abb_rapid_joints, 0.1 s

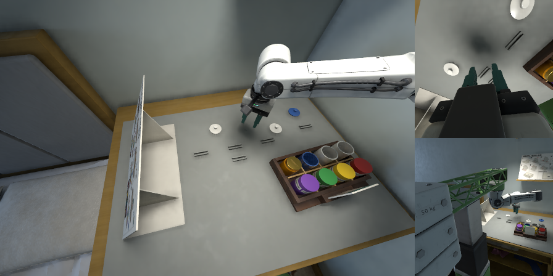R joints 56 90 -105 117 83 -76 103, 809 -52 116, 0 0 -100, -66 -75 0, 36. Torso joints 432. Base. Head -12 58. Camera 510 181 539, 52 -11 -85, -21 -98 0
MoveAbsJ [55.6,90.1,-105.4,116.7,83.3,-76.1,103.0], vmax, fine, tool0;
g_MoveTo 36.2;
Set_torso [431.9];
Set_base [0.0,0.0,0.0];
Set_head [-11.9,58.0];

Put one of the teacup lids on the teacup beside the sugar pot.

MoveAbsJ [48.2,88.6,-103.9,111.9,83.4,-77.3,105.7], vmax, fine, tool0;
